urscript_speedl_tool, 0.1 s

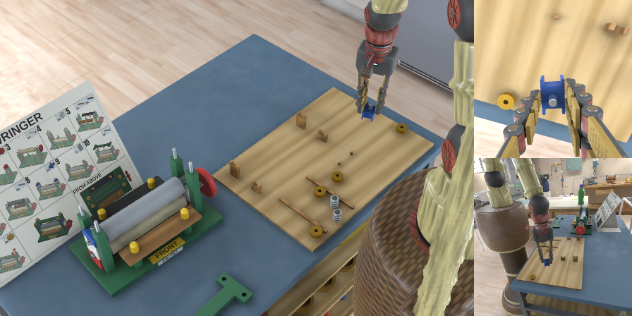R 302 1148 1304, 0 100 0, -91 0 42, 29. Base. Camera 2110, -3 71 70, 100 4 0

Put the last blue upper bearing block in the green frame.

speedl(in_tool([0.200, 0.165, -0.094, -0.01, 0.05, -0.52]), a=5)
rq_move(214)
set_base([0.000, 0.000, 0.00])
